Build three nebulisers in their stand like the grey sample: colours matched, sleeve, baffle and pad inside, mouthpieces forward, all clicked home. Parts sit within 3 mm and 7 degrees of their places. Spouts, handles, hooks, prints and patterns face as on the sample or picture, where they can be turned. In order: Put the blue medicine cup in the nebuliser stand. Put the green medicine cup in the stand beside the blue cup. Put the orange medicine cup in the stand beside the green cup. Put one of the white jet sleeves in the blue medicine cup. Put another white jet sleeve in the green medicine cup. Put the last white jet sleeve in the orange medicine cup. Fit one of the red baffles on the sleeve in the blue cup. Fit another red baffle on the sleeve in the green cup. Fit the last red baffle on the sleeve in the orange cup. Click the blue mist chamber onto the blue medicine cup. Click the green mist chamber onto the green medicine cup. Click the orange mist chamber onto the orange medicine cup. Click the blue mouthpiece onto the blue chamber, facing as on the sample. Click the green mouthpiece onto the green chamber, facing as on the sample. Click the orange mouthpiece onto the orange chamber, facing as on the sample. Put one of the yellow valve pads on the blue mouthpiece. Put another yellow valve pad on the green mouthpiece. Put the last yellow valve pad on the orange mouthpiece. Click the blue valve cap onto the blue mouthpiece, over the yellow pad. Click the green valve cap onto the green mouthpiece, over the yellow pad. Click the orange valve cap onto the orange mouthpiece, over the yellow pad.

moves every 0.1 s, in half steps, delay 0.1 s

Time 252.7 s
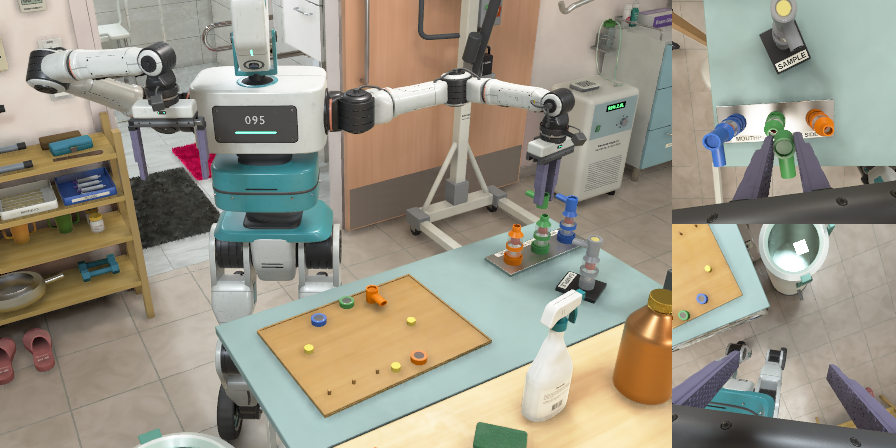C530 R410672609500600500400500504128e341618637 L635718656499600500418500442029e582658708

L510528508500512500500
L503516501500508500500e499510498
hold
hold
hold
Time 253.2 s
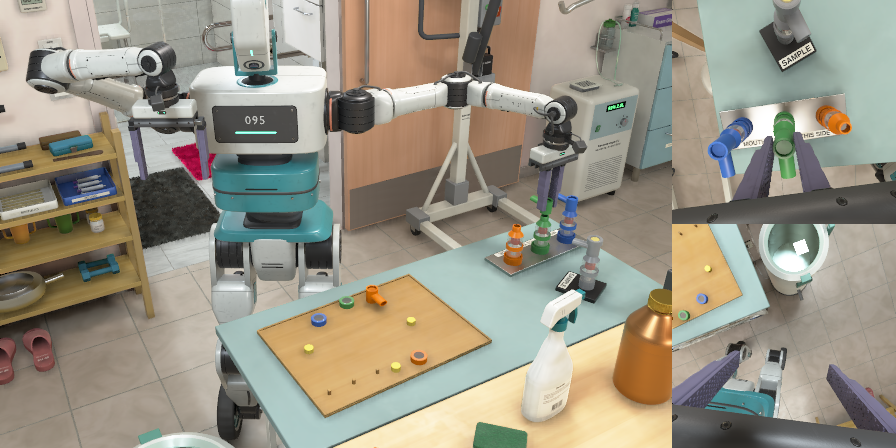C530 R410672609500600500400500504128e341618637 L638723658500600500415500448029e582660708

L498506501
L500514500
L500518500500498500500
L499520498
L500520500
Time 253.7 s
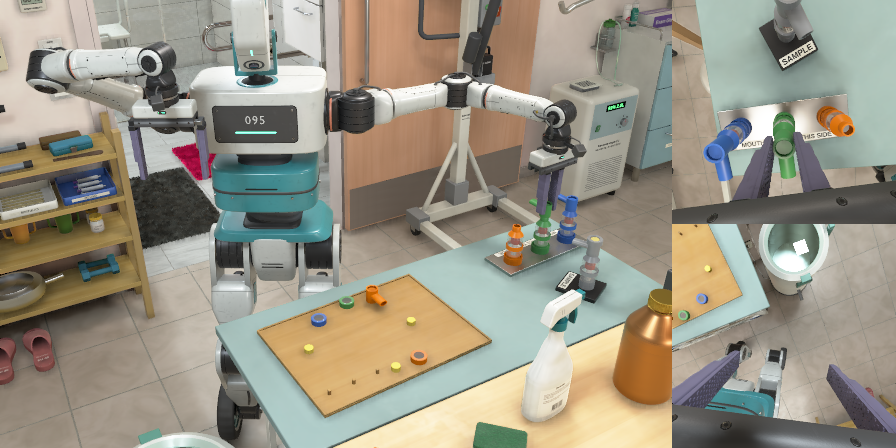C530 R410672609500600500400500504128e341618637 L637727658500600500415500447029e582660708

L500522500
L500526500
L500530500
L500530500
L501534502
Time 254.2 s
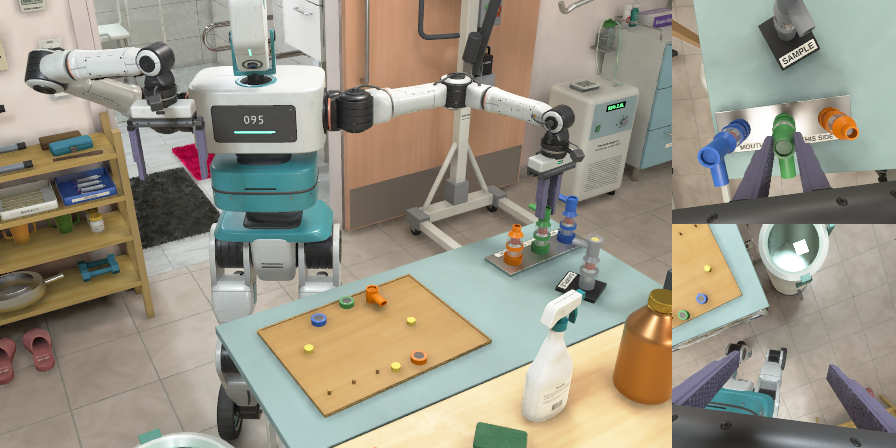C530 R409672609501600500400501504128e341618636 L637729658501600500415501447029e582660708

hold
L501536502
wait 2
L503518501e500510500
L501504502499500503511
L501500502
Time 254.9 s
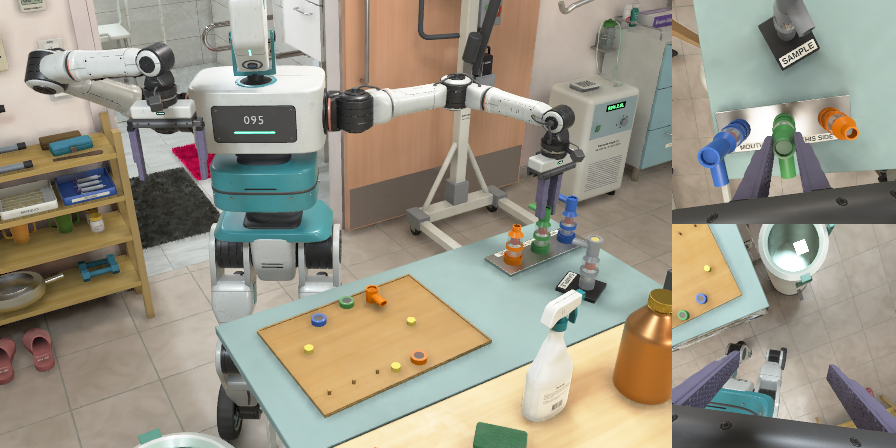C530 R409673609500600500400500504128e341618636 L637729658500600500415500447029e582661708

hold
hold
hold
hold
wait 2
L500482500
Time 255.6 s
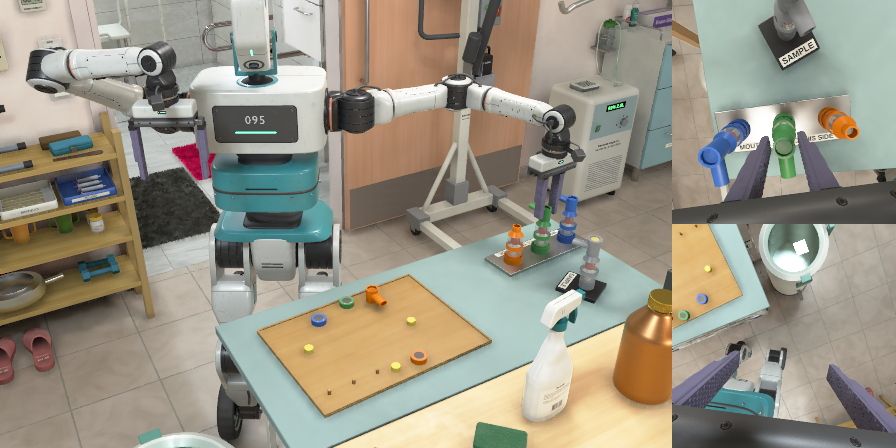C530 R410672609500600500400500504128e341618637 L637729658500600500415500447040e582661708

L499460498
L492436495
L480424491500502500504e500486500
L448452478500514500500e492500514
L418492464500528500500
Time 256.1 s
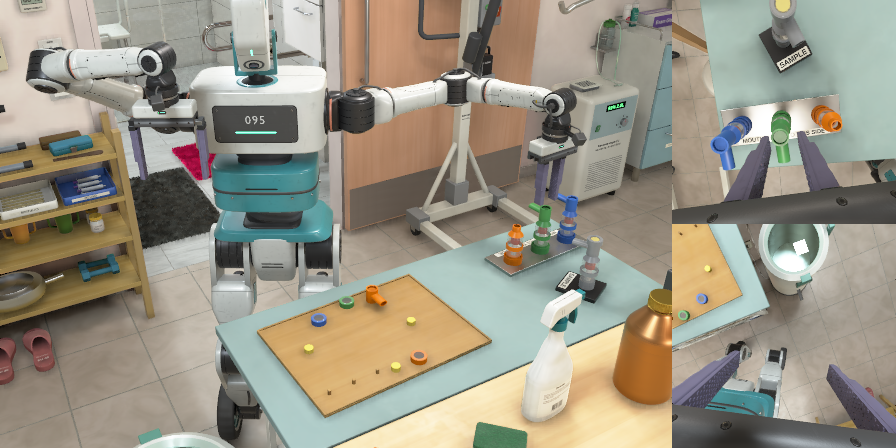C530 R410672609500600500400500504128e341618636 L635716657500600500415500448040e581658709

L408516459501534502500
L405526458501534502500
L404528456501534502500e495508510
L405526458499534503500e497514502
L407526457498534501500e501508497
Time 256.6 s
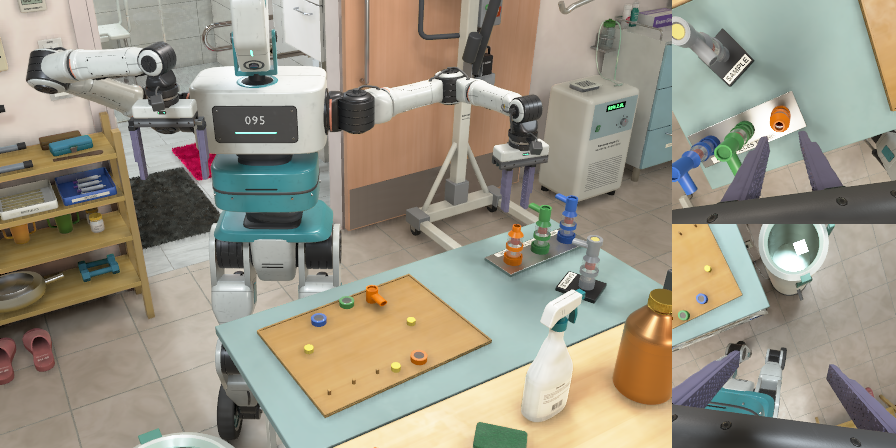C530 R410672609500600500400500504128e341618637 L611719646501600501403501475044e579659714

L404526456498534501500e507502489
L404526456499534503500e512504481
L405526458499534503500e515506472
L407524457499534503500e520500464
L407524457501534502500e525500453
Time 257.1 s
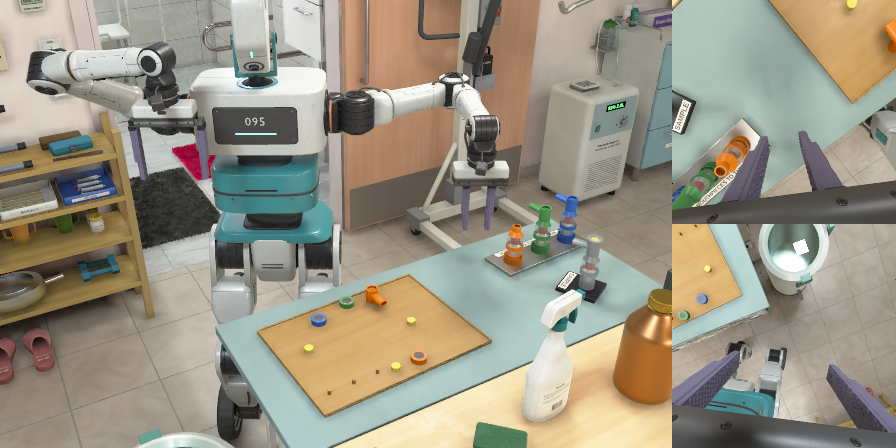C530 R410672609500600500400500504128e341619637 L584726635501600500400501508044e581660710

L407526457500534500500e528498442
L405526458498534501500e526498436
L406524460499534503500e525500420
L408524459499534503500
L407524457498534501500
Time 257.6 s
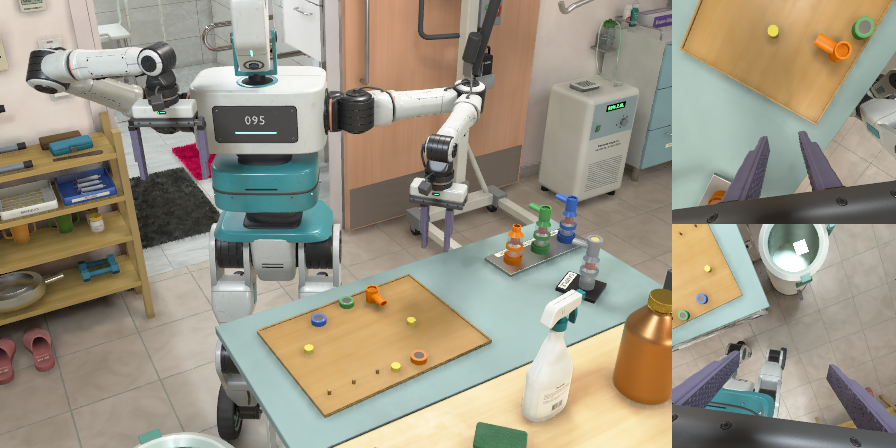C530 R410672609500600500400500504128e341618637 L558733623500600500408500540044e588660691

L407524457500534500500
L408524459501534502500
L408524459499532503500
L418522464498532501500
L433518469498534501500
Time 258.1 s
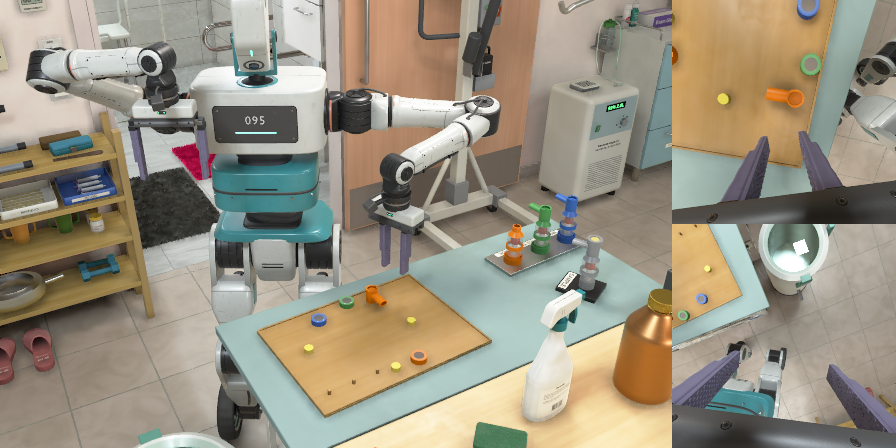C530 R410672609500600500400500504128e341618637 L532739611500600501426500568044e590660658

L453512478499534503500
L473506487499532503500e488496465
L488502496500520500500
hold
hold
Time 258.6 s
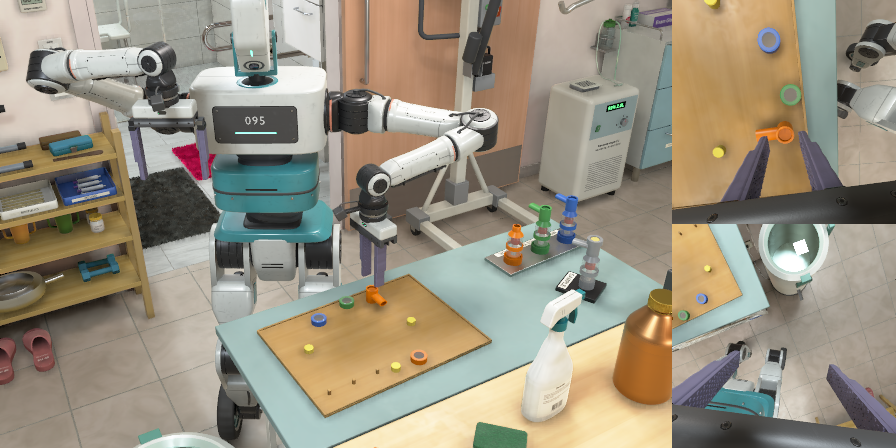C530 R410672609500600500400500504128e341618637 L521743606500600500448500586044e585661642

hold
hold
L500512500
L500524500
L500530500
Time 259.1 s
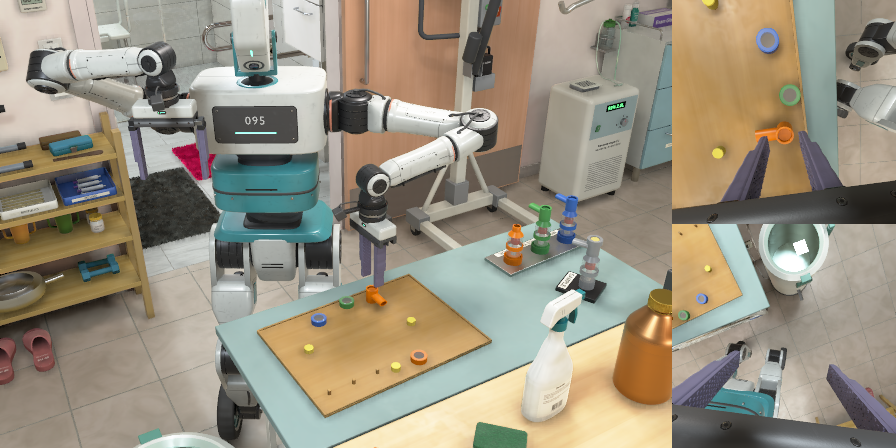C530 R410672609500600500400500504128e341618637 L521744606500600500448500586044e585661642

L500530500
L500522500
L500514500
L500506500
L500502500
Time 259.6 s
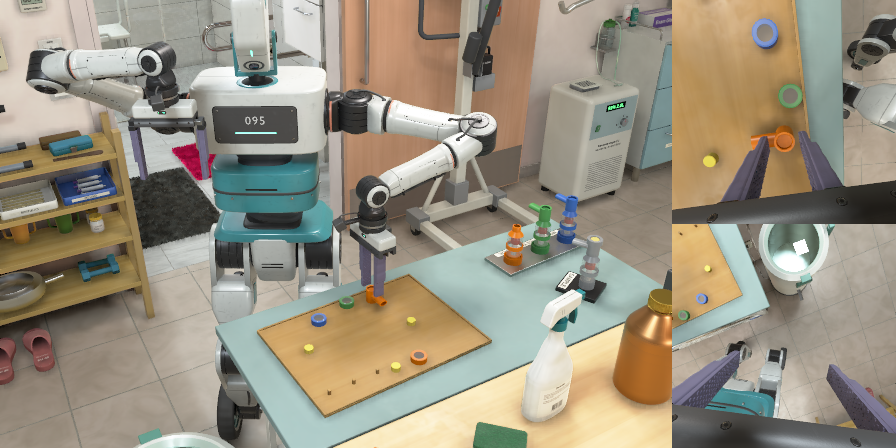C530 R410672609500600500400500504128e341618637 L521750606500600500448500586044e584663640

hold
hold
L500500500500500500475
hold
hold
hold
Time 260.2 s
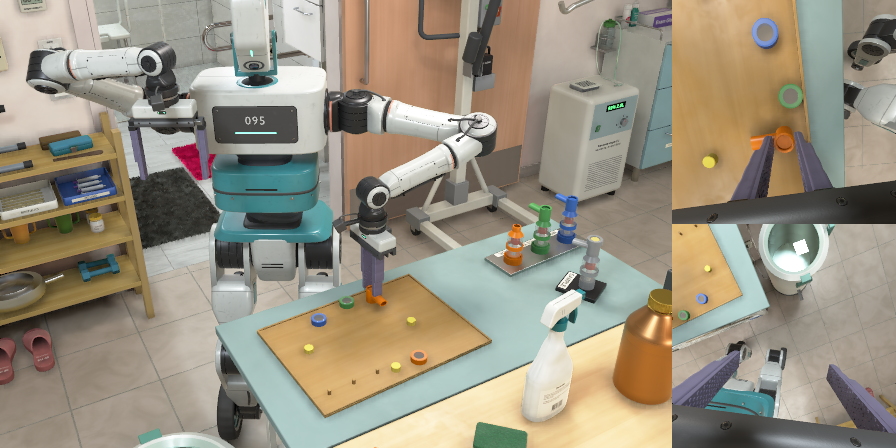C530 R410672609500600500400500504128e341618637 L521751606500600500448500586029e585663640

hold
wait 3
L500484500
L500470500
L503462501
L507458503500498500500
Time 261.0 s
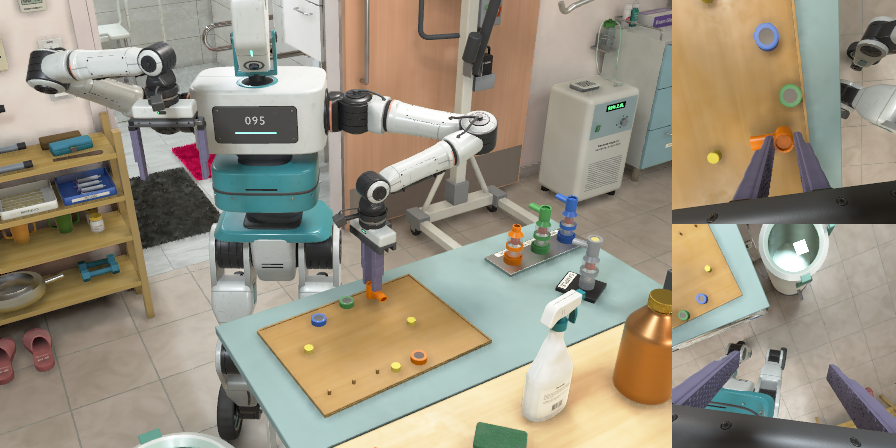C530 R410672609500600500400500504128e341618637 L521746606500600500448500586029e585663641

L513458506500484500500
L521462511500470500500
L529468512500464500500
L535474514500464500500
L537480514500464500500
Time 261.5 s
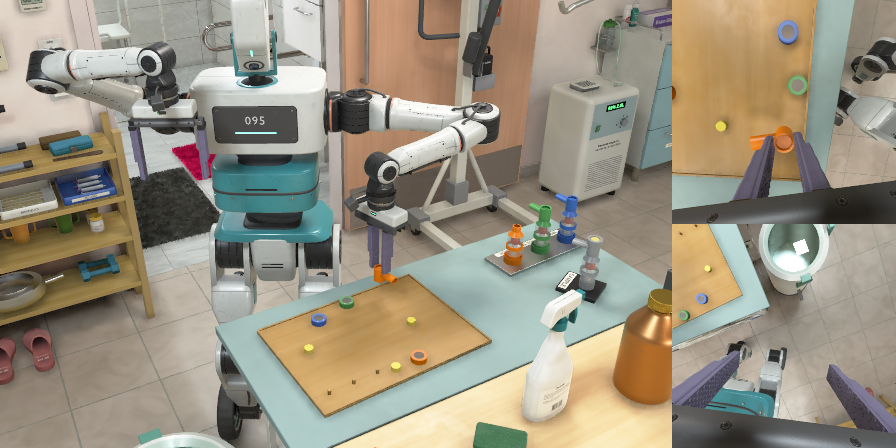C530 R410672609500600500400500504128e341618637 L526736609500600500430500572029e588660650

L538482516502464499500
L539486518502464499500
L540488515500464500500
L541490517500464500500
L541490517502462499500
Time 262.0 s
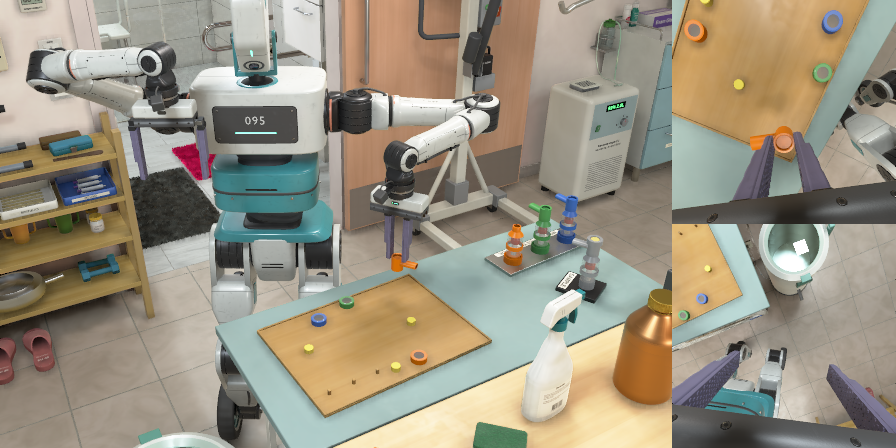C530 R410672609500600500400500504128e341618637 L537731613499600500410500543029e591660665

L541490517502462499500
L541490517499464498500
L541490517499464498500
L541490517500464500500e493506549
L541490517500464500500e492510548
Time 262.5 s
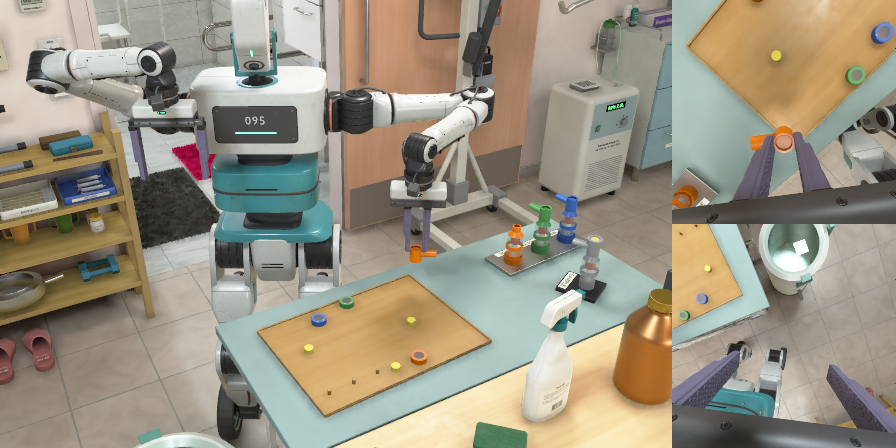C530 R410672609500600500400500504128e341618637 L549728618500600500400500508029e591659679

L541490517502464499500
L541490517502464499500
L541490517500464500500
L541490519500464500500
L539490518502464499500
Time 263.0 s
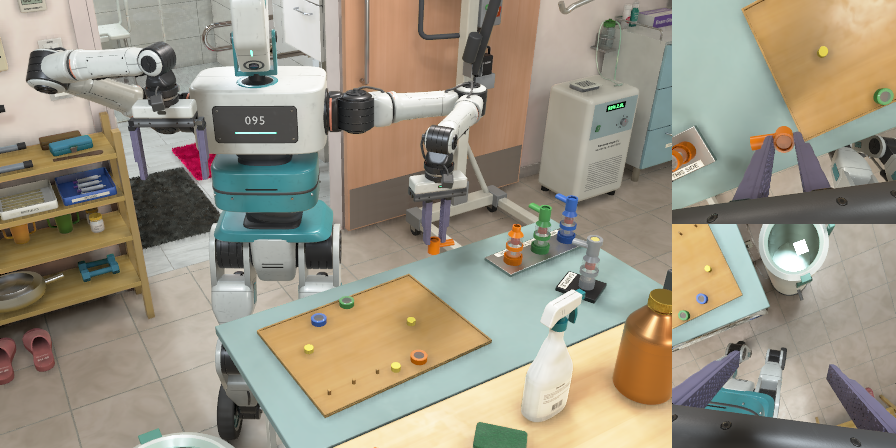C530 R410672609500600500400500504128e341618637 L560726623499600500404499473029e588661692

L541490517502464499500e490510530
L541490517499464498500
L541490517499464498500
L541490517502464499500
L541490517502464499500
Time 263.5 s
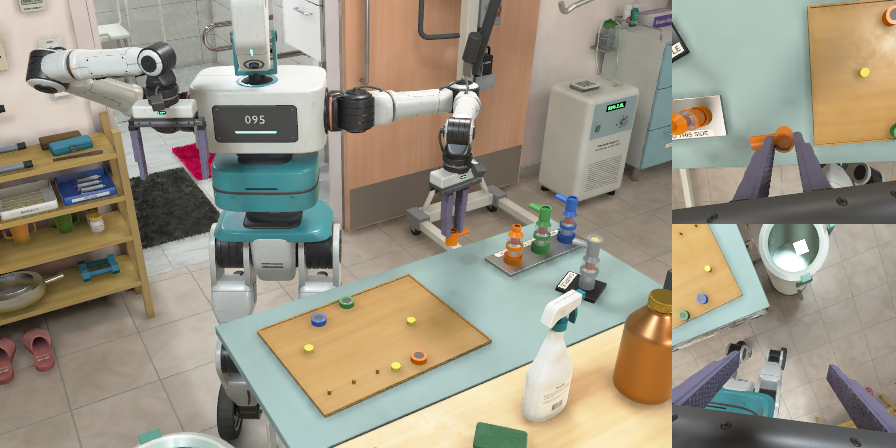C530 R410672609500600500400500504128e341618636 L572723627500600500419500441029e585662701

L541490517500464500500
L541490517500464500500
L541490517499462498500e491508515
L541490517499464498500
L541490517502464499500
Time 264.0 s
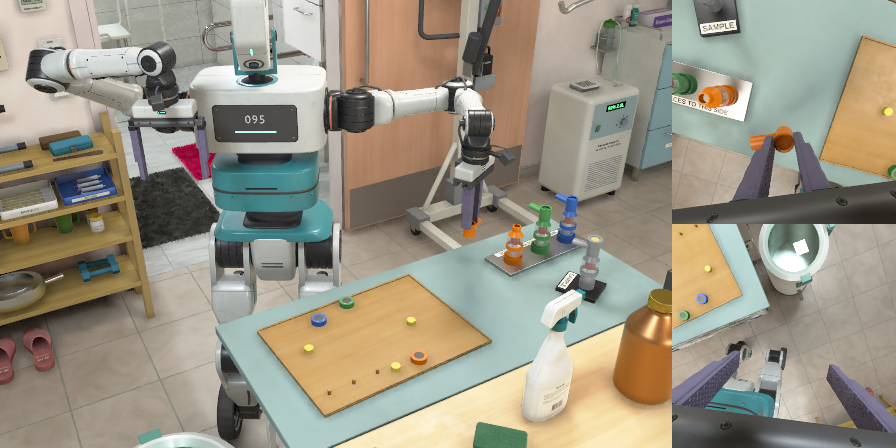C530 R410672609500600500400500504128e341618636 L584720632500600500445500416029e583663706

L541490517502464499500
L541490517500464500500e494488513
L542490518500464500500e494478513
L539490518500464500500
L538490516499464498500
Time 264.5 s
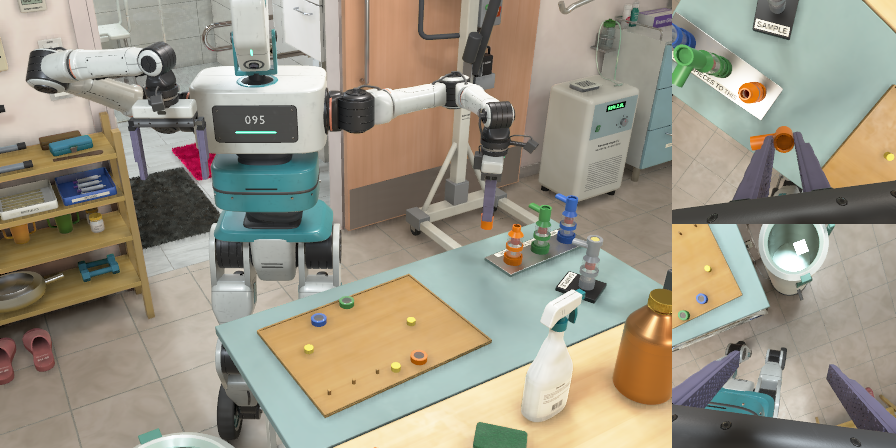C530 R410672609500600500400500504128e341618636 L595717637500600500478500403029e581660710

L541490517501464497500
L542490518502464499500
L541492517500464500500
L541496517500462500500
L541500517500462500500e502504499
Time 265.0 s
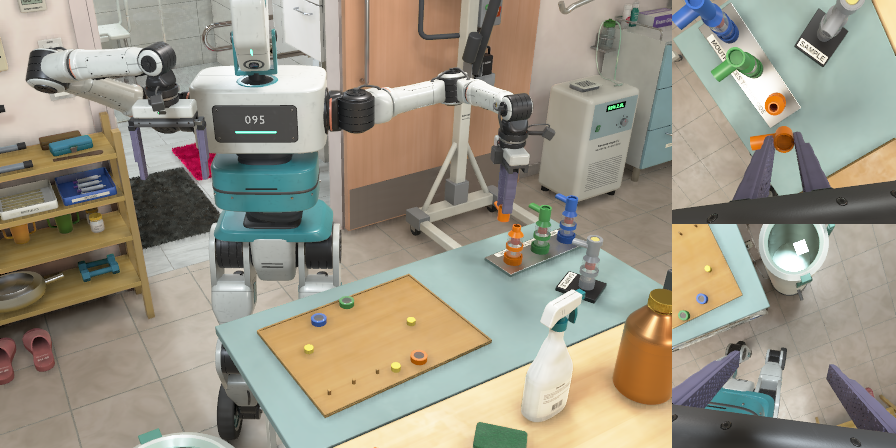C530 R410672609500600500400500504128e341618636 L607715642500600500513500401029e580658711

L540508515501464497500
L537516514501464497500
L525520510500464500500
L510522505500468500500
L504514502500480500500
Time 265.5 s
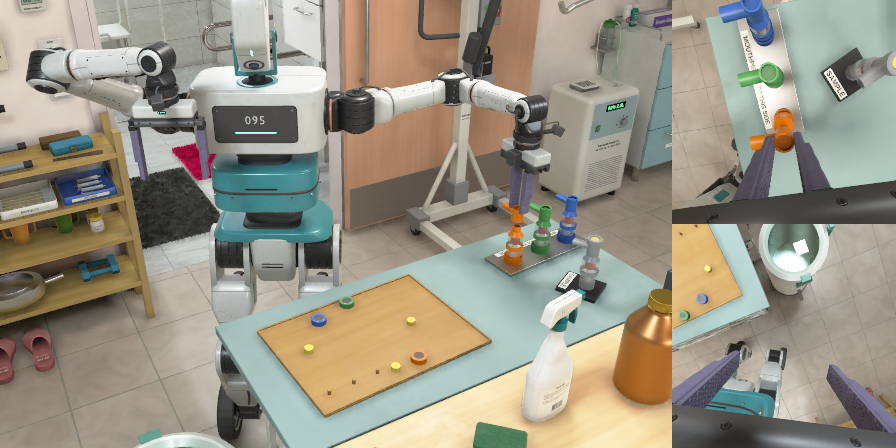C530 R410672609500600500400500504128e341618637 L616718645500600500547500412029e580658711

hold
hold
hold
L499506498
L499514498
L500518500e501508502
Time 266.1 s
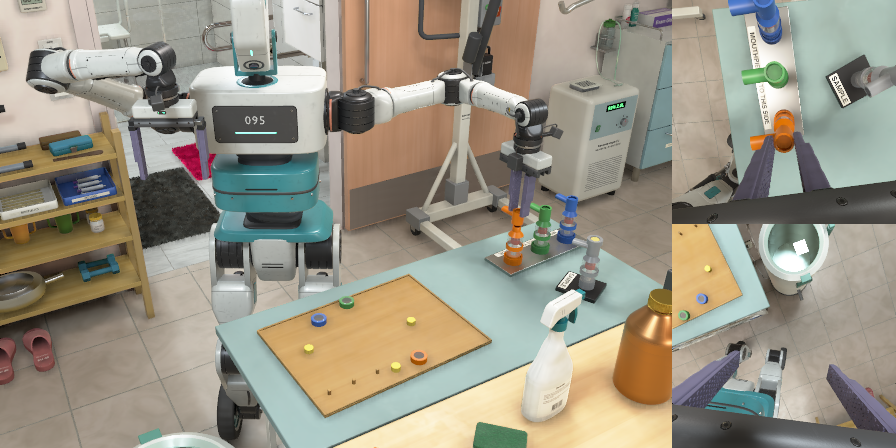C530 R410672609500600500400500504128e341618637 L616720645500600500552500415029e580658711

L500520500e499508503
Re499502498 L500522500e498506501
L500522500e500502500
L500526500e501504497
L501532502e500506500
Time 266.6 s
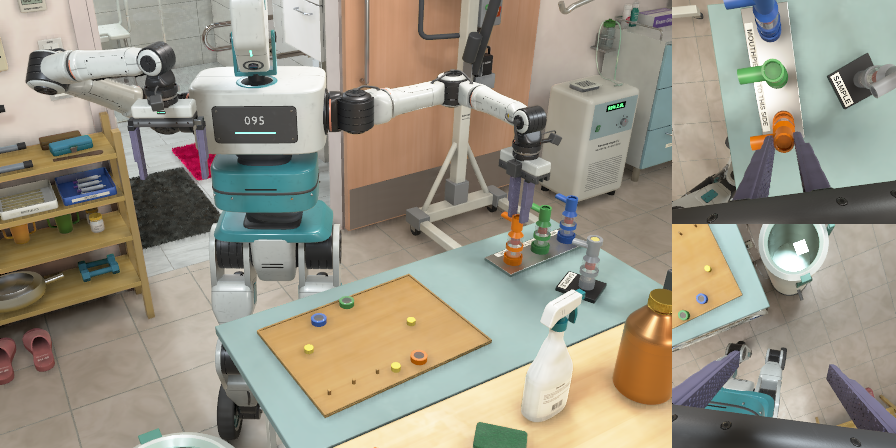C530 R409672609500600500400500504128e341619636 L616725645500600500552500415029e580660711

L501530502e500504500
L501534502e498506504
L503536501e500504500
Le498508501
hold
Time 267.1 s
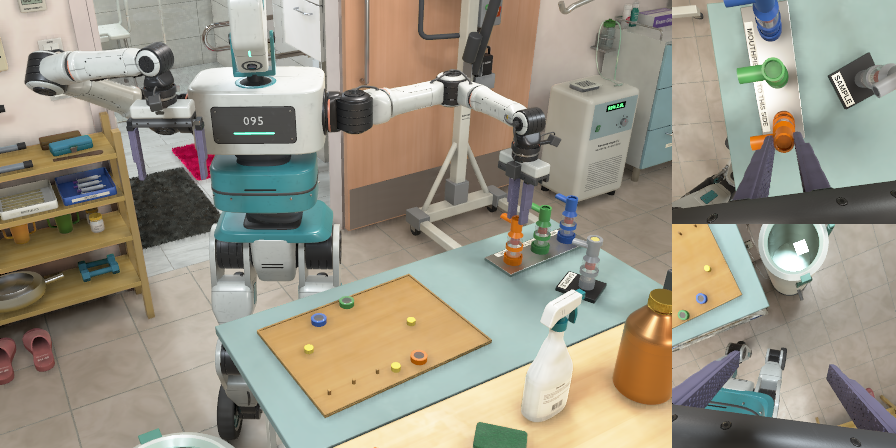C530 R409672609501600500400501504128e341619636 L616725645500600500552500415029e580660711

hold
L503518501
L503504501501500502511
L501500502
hold
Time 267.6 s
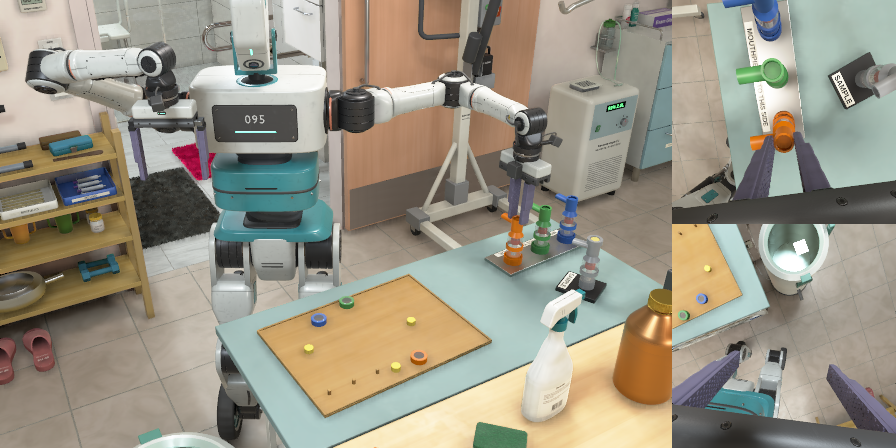C530 R410672609500600500400500504128e341618636 L616725645499600500552501415031e580660711

hold
hold
hold
L499482498
L494464494500502500495
L472462475500514500500
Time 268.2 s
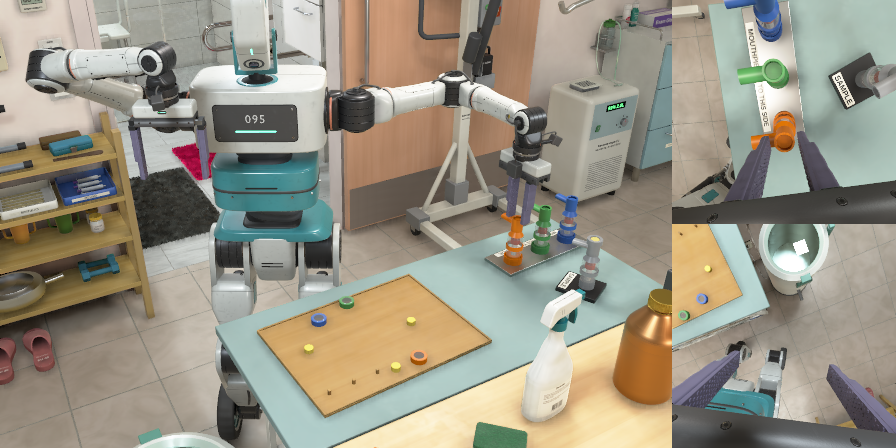C530 R410672609500600500400500504128e341618636 L616724645500600500552500415040e580659711

L447470453500524500500e511502484
L432494441500528500500e515506474
L426520435500530500500e519502469
L426534435500530500500e520498464
L426538435500528500500e522502456
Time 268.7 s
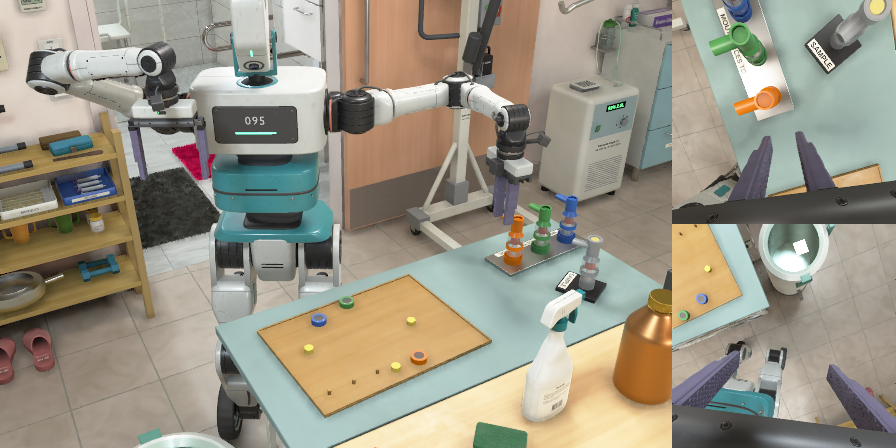C530 R410672609500600500400500504128e341619636 L601720633501600500533500405035e583659705

L426536435499528503500
L426536435499528503500
L425536436498528501500
L425536436498530501500
L427536437498530501500
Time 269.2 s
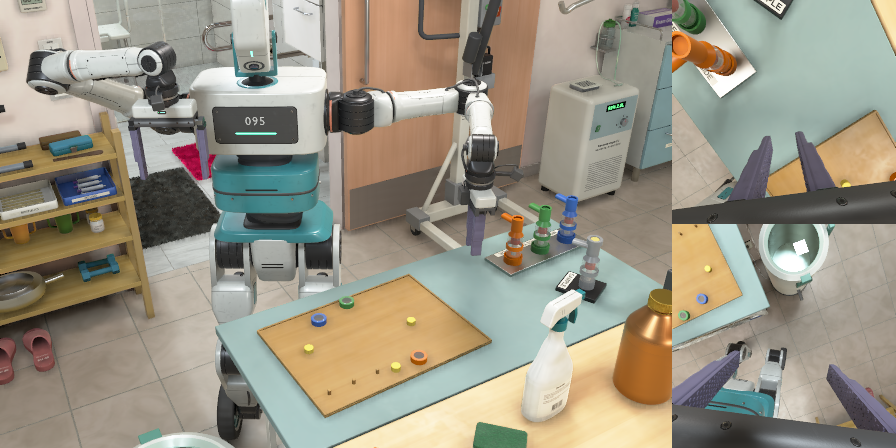C530 R410672609500600500400500504128e341619636 L580730615500600500505500400035e589659689

L426536435500528500500
L426536435500528500500
L426536435498530501500
L427536437498530501500
L430534438498528501500e485508405
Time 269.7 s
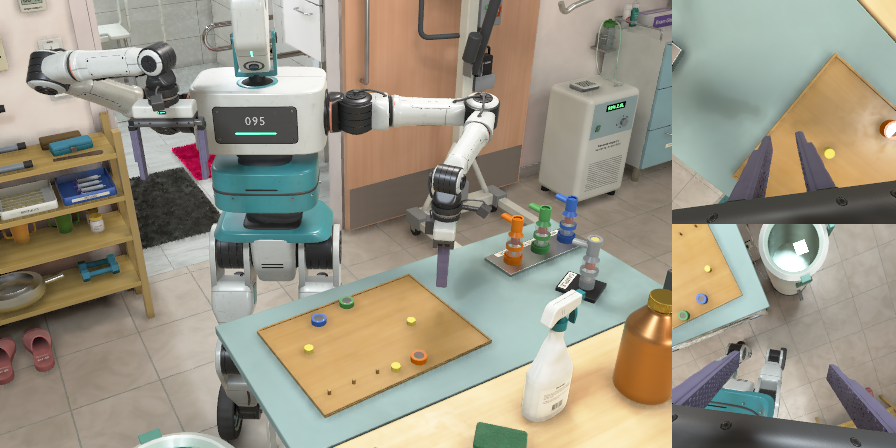C530 R410672609500600500400500504128e341619636 L559740597500600501477501403035e591660664

L434530444498528501500e480504416
L447524453498528501500
L464518469498528501500
L478510481500528500500
L489504490500518500500
